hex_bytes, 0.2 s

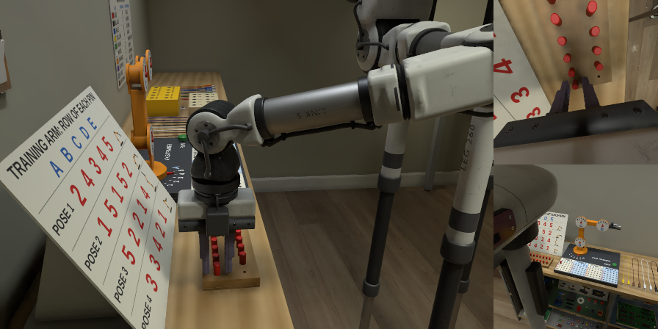R -42 393 557, 0 100 0, 99 0 11, 24. Camera 430, 0 37 93, 100 -1 0

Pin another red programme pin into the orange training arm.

807800806800800800FFF
